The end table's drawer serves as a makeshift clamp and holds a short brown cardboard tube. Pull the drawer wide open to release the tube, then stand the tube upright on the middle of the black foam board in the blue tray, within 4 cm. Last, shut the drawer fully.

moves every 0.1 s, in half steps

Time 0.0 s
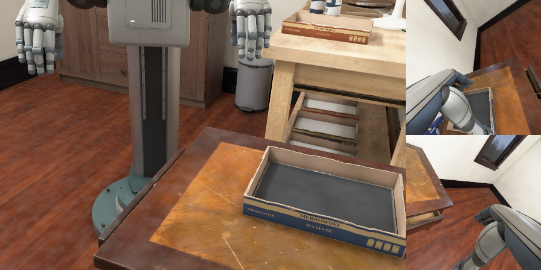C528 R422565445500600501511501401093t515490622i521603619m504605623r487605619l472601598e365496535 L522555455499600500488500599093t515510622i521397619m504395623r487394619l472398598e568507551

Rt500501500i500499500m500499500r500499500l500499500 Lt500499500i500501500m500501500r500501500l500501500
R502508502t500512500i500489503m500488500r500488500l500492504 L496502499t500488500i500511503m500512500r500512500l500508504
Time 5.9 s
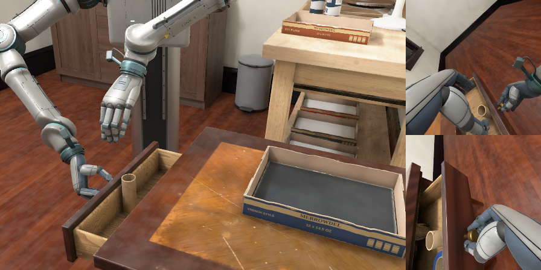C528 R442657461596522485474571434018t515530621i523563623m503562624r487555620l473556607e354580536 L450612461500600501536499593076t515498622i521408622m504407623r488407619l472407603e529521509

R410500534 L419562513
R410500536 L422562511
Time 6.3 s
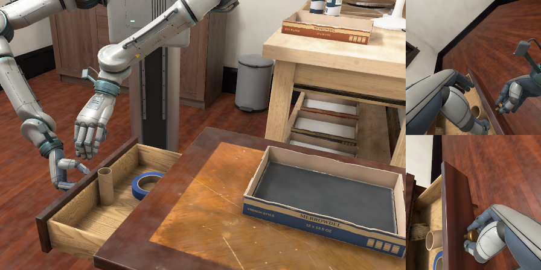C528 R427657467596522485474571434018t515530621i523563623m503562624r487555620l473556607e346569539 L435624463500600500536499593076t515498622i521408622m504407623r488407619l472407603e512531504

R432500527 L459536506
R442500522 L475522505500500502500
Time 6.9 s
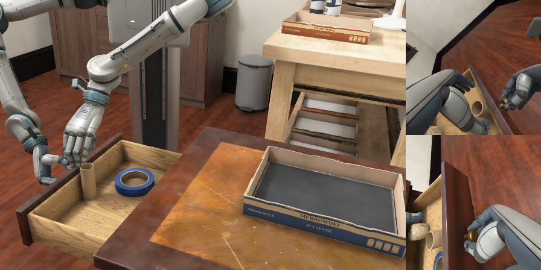C528 R414657472597522485474571434018t515530621i523563623m503562624r487555620l473556607e343564542 L427632463500600500536500593076t515498622i521408622m504407623r488407619l472407603e506536503

hold
hold
L503504496t500489500i500517501m500511500r500512500l501510503
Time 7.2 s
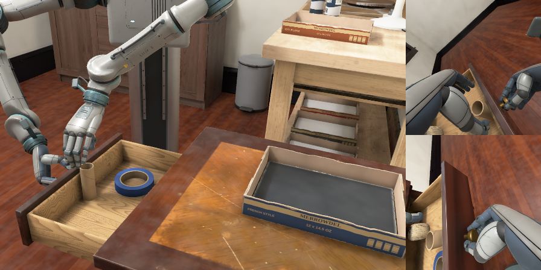C528 R414657472597522485474571434018t515530621i523563623m503562624r487555620l473556607e343564542 L427632463500600500536500593076t515498622i521408622m504407623r488407619l472407603e506536503

L507512493m500512500
Ri497477492m502485493 L511526491t500490500i500514501m500512500r500511500l500509503
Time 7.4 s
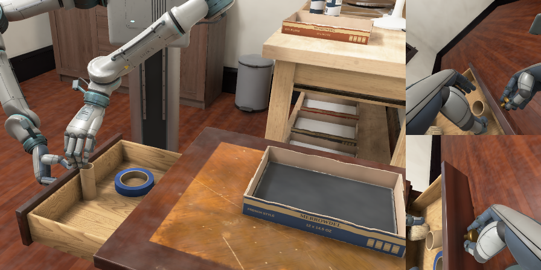C528 R414657472597522485474571434018t515530621i523563623m503562624r487555620l473556607e343564541 L428633462500600500536500593057t515490622i521421623m504416623r488416620l473415605e506537503

L514538490t500494500i500510500m500512500r500512500l500507502
R487500504500500500500m501485493 L507544493t500495500i500510500m500513500r500512500l500508502
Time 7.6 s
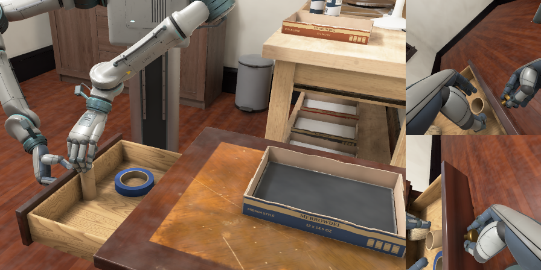C528 R414657472596522485474571434018t515530621i523563623m505562624r487555620l473556607e343564541 L429637461500600500536500593047t515486622i521426623m504422623r488422620l472419607e507540503

L502544498t500494500i500510500m500513500r500512500l500511501e498536498
L500534502t500492500m500506500r500506500l500512501
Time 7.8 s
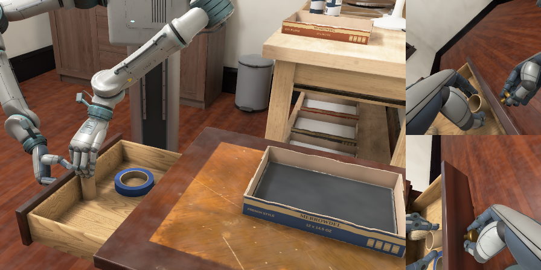C528 R414657472597522486474571434018t515530621i523562623m504562624r487555620l473556607e343564541 L430642461500600500536500593035t515482622i521433623m504431623r488430620l472425608e506544503

R489500505t504528487 L500520502t500492500m500505500r500505500l500506500
L498508502t500496500i500502500m500501500r500504500l500505500
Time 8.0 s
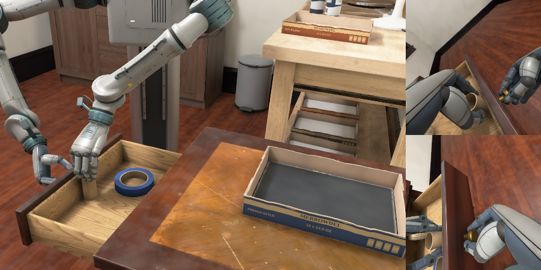C528 R414657472597522486474571434018t515530621i523562623m504562624r487555620l473556607e343564541 L430645461500600500536500593030t515479623i521435623m504433623r488433620l473432608e506546503

Lt500497498i500505499m500503499r500508500l500507500
Lt501492497i499507498m500504498l500507500
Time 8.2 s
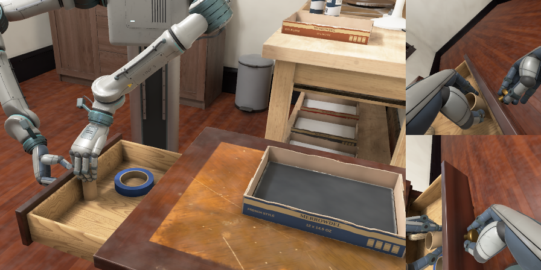C528 R414657472597522486474571434018t515530621i523562623m504562624r487555620l473556607e343564541 L430645461500600500536500593029t515479623i521436623m504434624r488436620l472434608e506546503

Lt501489496i499508498m500505498
Rt503521492i497483495m501489495 L500498500i500506499
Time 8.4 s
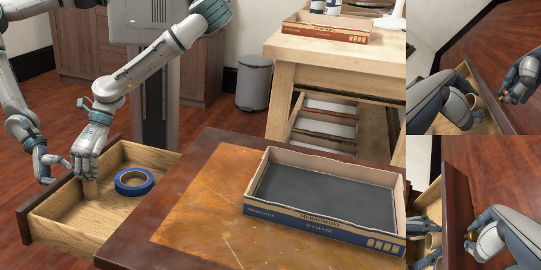C528 R414657472597522486474571434018t515530621i523562623m504562624r487555620l473556607e343564541 L430645461500600500536500593028t515479622i521437623m504435623r488440620l473439608e506546503

Rt501507498i499494499m500496499 L500486500t501488498i500507499m500505499r500502500l500502500
Rt500499500i500501500m500501500r500501500l500501500 L500470500i500508498
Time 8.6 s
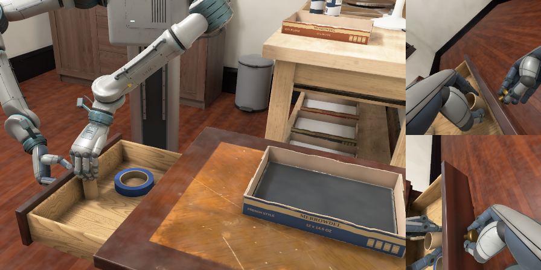C528 R414657472597522486474571434018t515530621i523563623m504562624r487555620l473556607e343564541 L430645461500600500536500593027t515478621i521437623m504435623r488441620l473440608e506545503

Rt500497500i501503500m500503500r500504500l500504500 L504446499t500489498
Rt500496499i500504500m500505499r500506500l501503500 L510424497500498500500
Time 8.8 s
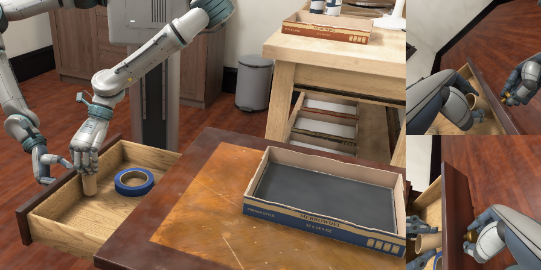C528 R413657472597522485474571434024t516527622i523566623m504565624r487556620l473558608e343563542 L430639461500600500536500593027t515479622i521438623m504435623r488443620l473441608e507541503

Rt500487499i500515500m500516498r500519500l500522499 L523410491500494498500
Rt500477499i499522499m500522498r500524500l499526498 L540408487500490498500e545436510
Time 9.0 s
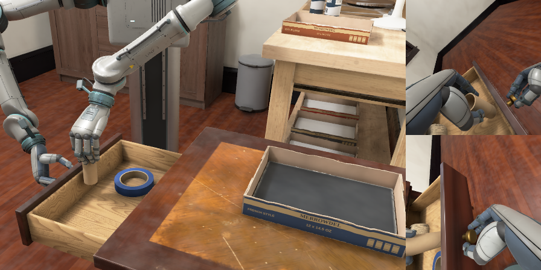C528 R413657473597522485474571434028t515525621i523568624m504568624r487560620l473560608e343563542 L431631461500600500535500594027t515479622i521438623m504435623r488443620l473441608e510534503

Rt499484500i498518499m500517499l499519498 L559414480500486500500
R500500500t499494500i498508499m500507500r500512500l500511497 L576426476500484500500
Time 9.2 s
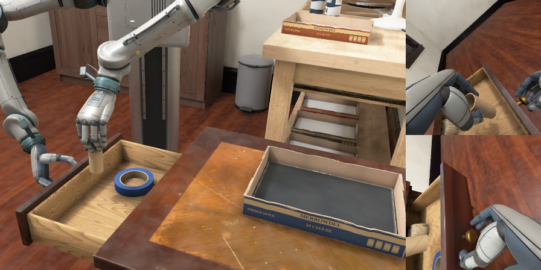C528 R413657473597522485474571434064t515507621i522586623m504586622r487580620l472582606e343563542 L438619459500600500529500596027t515479622i521438623m504435623r488443620l473441608e516527505

Ri499501500r500507499 L586436474500484498500
L591446472500484498500
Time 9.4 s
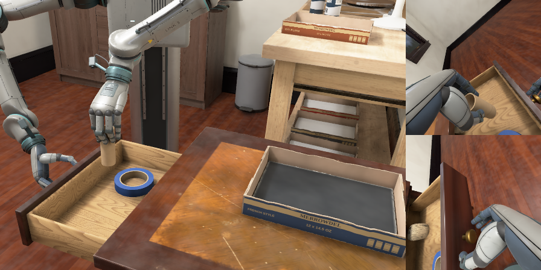C528 R413657473597522485474571434064t515508622i521587623m504587623r487585620l472586605e343563542 L448612456500600499523501597027t515479622i521438623m504435623r488443620l473441608e524522507

Ri500499500 L593454470502484500500
Rr500501500l500501500 L597456471502484498500
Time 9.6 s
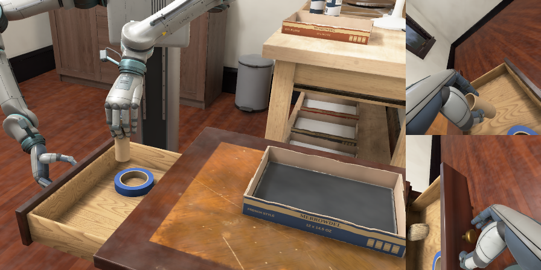C528 R413657473597522485474571434064t515508622i521587623m504587623r487587619l472587604e343563542 L457606453499600500517500599027t515479622i521438623m504435623r488443620l473441608e531518510

L599460469500484498500e564486531
L599464469500482498500
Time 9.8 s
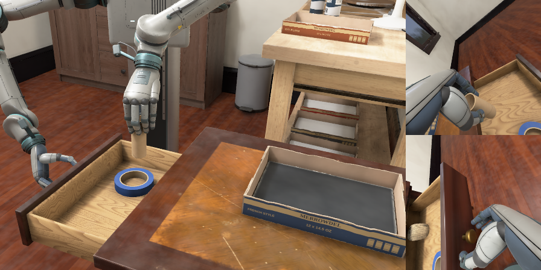C528 R413657473597522485474571434063t515508622i521586623m504587623r487587619l472588604e343563542 L468602450500600500511500599027t515479622i521438623m504435623r488443620l473441608e538516514

L601472470500482500500
Rl500499500 L603476470500484500500
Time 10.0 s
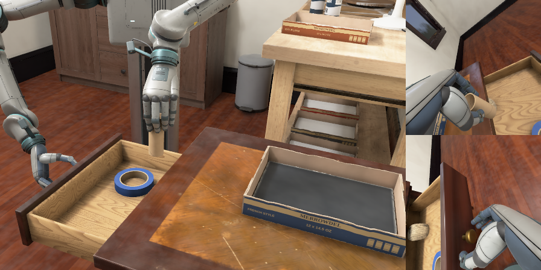C528 R413657473597522485474571434063t515508622i521586623m504587623r487587619l472588604e343563542 L479599447499600500504500600027t515479622i521438623m504435623r488443620l473441608e545515518

L605480468500484498500
Rl500499501 L603486468500484498500
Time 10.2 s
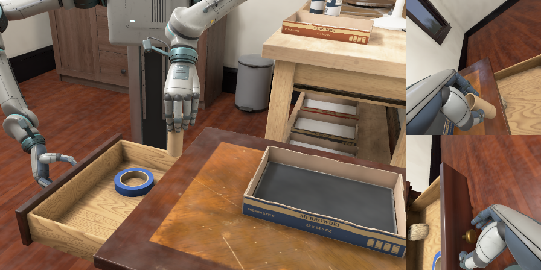C528 R413657473597522485474571434063t515508622i521586623m504587623r487587619l472587605e343563542 L491597444500600500499500600027t515479622i521438623m504435623r488443620l473441608e550515522

Rl500499501 L603490468498482498500
L605492468498482500500
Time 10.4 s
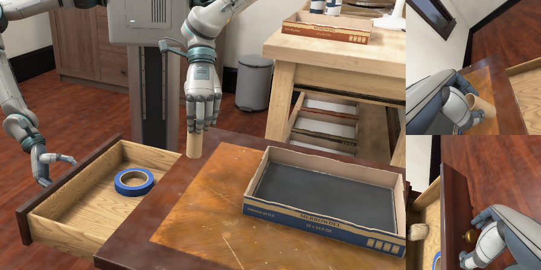C528 R413657473597522485474571434063t515508622i521586623m504587623r487587619l472587605e343563542 L502596441500600500492500600027t515479622i521438623m504435623r488443620l473441608e554515525

Rl500501500 L603492470500484500500
L607494468500484498500e531516523
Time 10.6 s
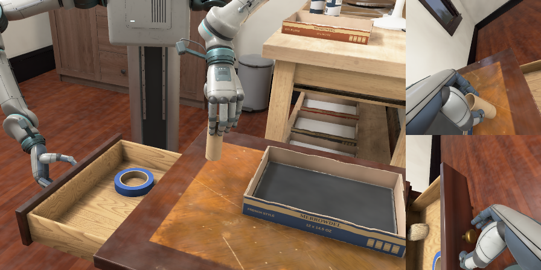C528 R413657473597522485474571434063t515508622i521586623m504587623r487587619l472586605e343563542 L513595438499600500486500599027t515479622i521438623m504435623r488443620l473441608e558516528

L605492468500482498500
L605494470500482500500
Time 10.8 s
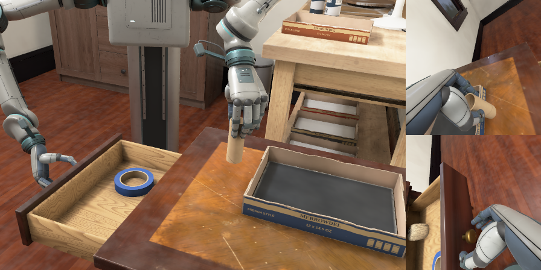C528 R413657473596522485474571434063t515508622i521586623m504587623r487587619l472587605e343563542 L525594435500600500479500598027t515479622i521438623m504435623r488443620l473441608e561518530

L605494470500484500500
L603494470500484498500
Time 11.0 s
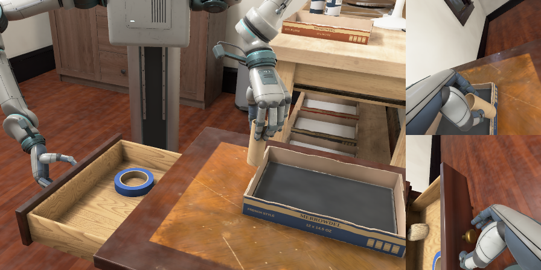C528 R413657473597522485474571434063t515508622i521586623m504587623r487587619l472588605e343563542 L537594431499600500474499596027t515479622i521438623m504435623r488443620l473441608e563520531

L603492470498484498500
L603494470498484500500
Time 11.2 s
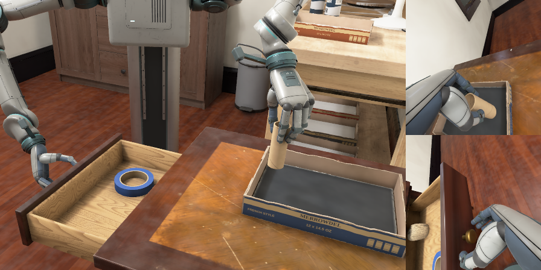C528 R413657473597522485474571434063t515508622i521586623m504587623r487587619l472588605e343563542 L548593428500600500468500595027t515479622i521438623m504435623r488443620l473441608e564521531

L603502470498484500500
L597516471500484498500
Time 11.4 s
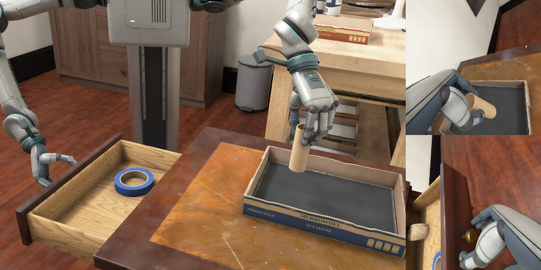C528 R413657473596522485474571434063t515508622i521586623m504587623r487587619l472588605e343563542 L559593425499600500462500593027t515479622i521438623m504435623r488443620l473441608e564523531

L580538475500488498500
L555554481498492500500
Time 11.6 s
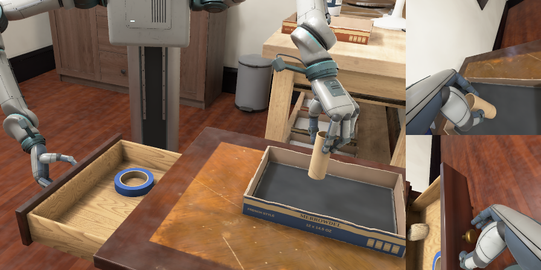C528 R413657473596522485474571434063t515508622i521586623m504587623r487587619l472588605e343563542 L567595423500600501458499591027t515479622i521438623m504435623r488443620l473441608e563526528

L527552492
L508534497
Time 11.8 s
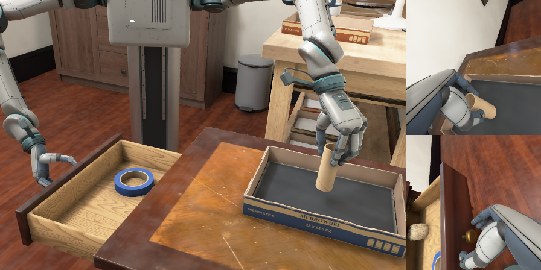C528 R413657473596522485474571434063t515508622i521586623m504587623r487587619l472588605e343563542 L572603422500600500456500590027t515479622i521438623m504435623r488443620l473441608e563530527

L500516500
hold
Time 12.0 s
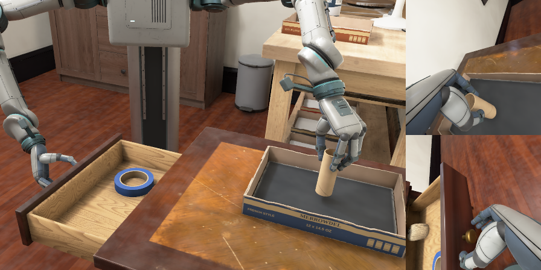C528 R413657473596522485474571434063t515508622i521586623m504587623r487587619l472588605e343563542 L572605422500600500456500590027t515479622i521438623m504435623r488443620l473441608e563531526

L500500500
Lt501488498i499506499m501506498
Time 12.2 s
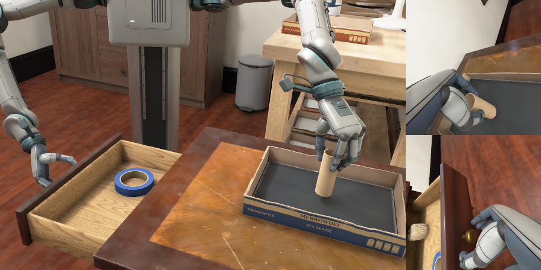C528 R413657473597522485474571434063t515508622i521586623m504587623r487587619l472588605e343563542 L572605422500600500456500590027t515479622i521438622m504435623r488443620l473441608e563531526

L500500500
L500506500
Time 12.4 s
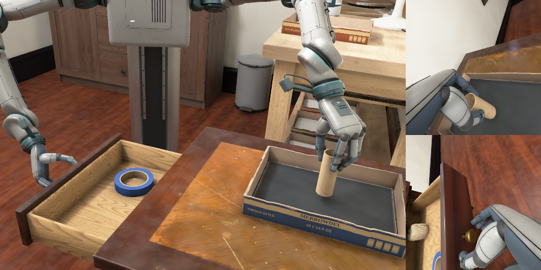C528 R413657473597522485474571434063t515508622i521586623m504587623r487587619l472588605e343563542 L572605422500600500456500590027t515479622i521438623m504435623r488443620l473441608e563531526

L500514500
L500520500
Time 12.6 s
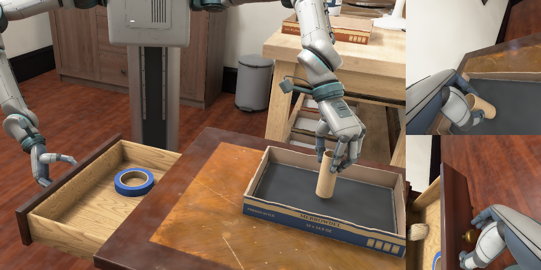C528 R413657473597522485474571434063t515508622i521586623m504587623r487587619l472588605e343563542 L572606422500600500456500590027t515479622i521438623m504436623r488443620l473441608e563531526

L500522500
L498518500
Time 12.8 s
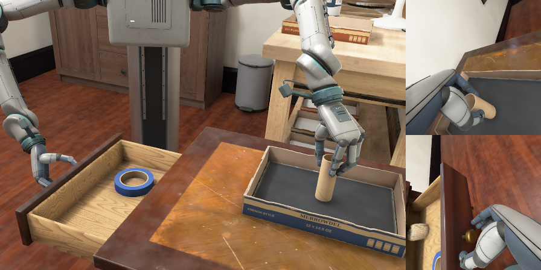C528 R413657473597522485474571434063t515508622i521586623m504587623r487587619l472588605e343563542 L572608422500600500456500590027t515479622i521438623m504436623r488443620l473441608e562532525

L498514500
hold
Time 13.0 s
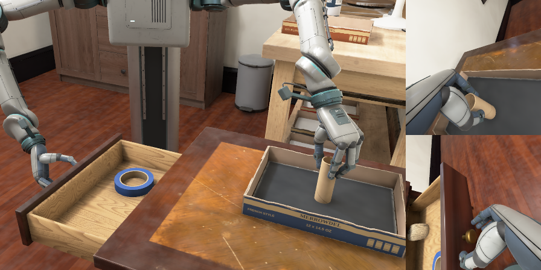C528 R413657473597522485474571434063t515508622i521586623m504587623r487587619l472588605e343563542 L572609421500600499456501590027t515479622i521438623m504436623r488443620l473441608e562533525

hold
hold
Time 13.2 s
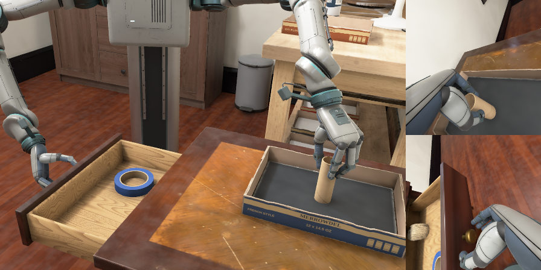C528 R413657473597522485474571434063t515508622i521586623m504587623r487587619l472588605e343563542 L572609421500600499456501590027t515479622i521438623m504436623r488443620l473441608e562533525

R511500495 L500506502502500500500t501494499i500503500m500503499
R526500489 L500504502t501500500i500499500m500500501
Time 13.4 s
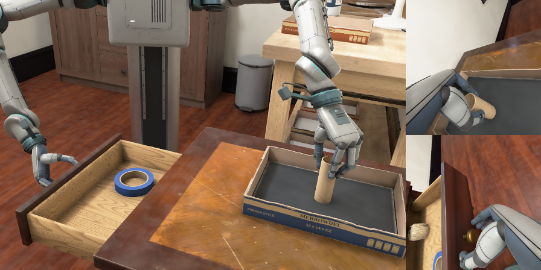C528 R414657472597522485474571434063t515508622i521586623m504587623r487587619l472588605e343564541 L572609422500600500456500590028t515479622i521438623m504436623r488443620l473441608e562533525

R547500482 L500502500t500502500i500498500m500498500r500498500l500498500
R568500473 L500498500t500504500i500496501m500496500r500495500l500495500
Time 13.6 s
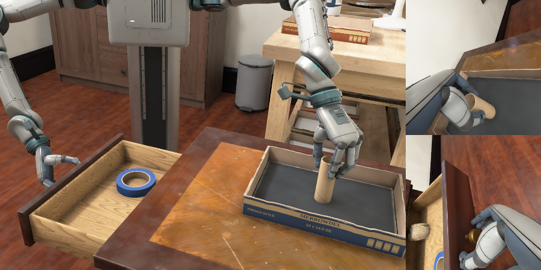C528 R416657471596522485474571434064t514508621i521586623m504587623r487587619l472588605e344565540 L572609422500600500456500590030t515481622i521437623m504434624r488442620l473441608e562533525

R600500461 L502488498t500509499i500488500m500487499r500483500l500486500
R615500457t501501501 L502476498t500517500i500475500m500481500r500470500l499472496
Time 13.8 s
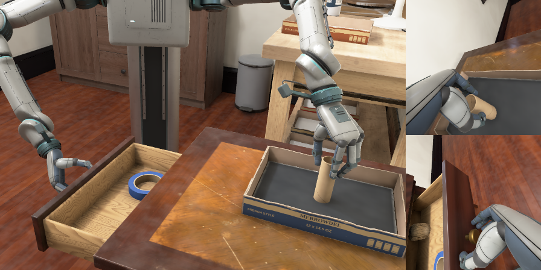C528 R429657466597522486474571434064t514508622i521586623m504587623r487587619l472588605e347569537 L572607421500600500456500590044t515486622i521429624m504426623r487431620l473431608e562532525

R617500456 L502456500t500523500i500472498m500475500r500465500l499470493
R615500457e556582492 L499438504t500516500i500478497m500479500l499478493
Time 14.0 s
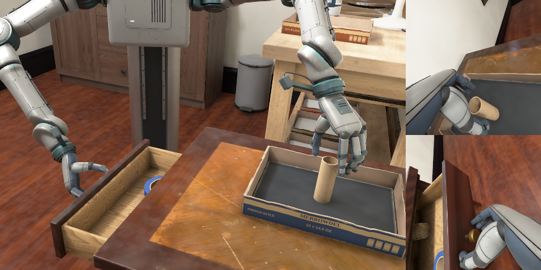C528 R440657462597521486475571434064t515508622i521587623m504587623r487587619l472588605e352577536 L572602422500600500456500590077t515501623i521409622m504410624r487407621l472409604e563530526

R613500457 L496428516i500488497m500486499r500487499l500489496
R615500455 L491428533m500493499l500495498
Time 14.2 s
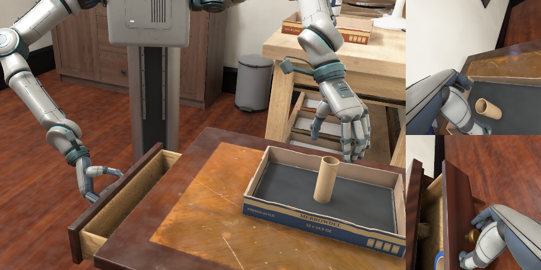C528 R451657458597521486475571434064t515508622i521587623m504587623r487587619l472588605e358584534 L571594424500600500456500590089t515505622i521402621m504401623r487400620l472403601e564526529

R619500456 L485438550
R619500456502502500500t501502500 L479452564
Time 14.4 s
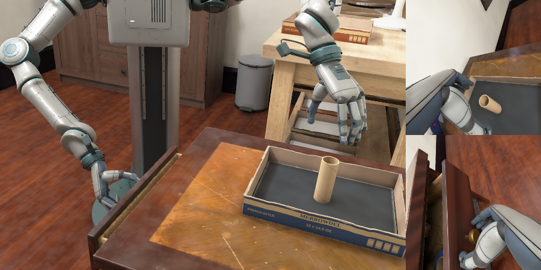C528 R462657453597521486475571434064t514508622i521586623m504587623r487587619l472588605e366589531 L569587430500600499456500590090t515505622i521401621m504400623r487399620l472402600e567522535

R615500457 L479464566
R608500461t502502500 L480472560502498500500t500499500
